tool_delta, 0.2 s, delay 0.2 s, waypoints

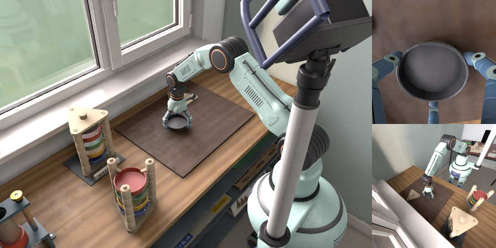R -24 998 1141, 0 100 1, 7 1 -100, 101, tips 0 -61 147, 49 28 147, -51 29 146. Base. Camera 1041, 1 66 75, 100 -2 0

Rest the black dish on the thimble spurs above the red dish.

R488528420500500500486t500509500i486492500m514492500 B500500500
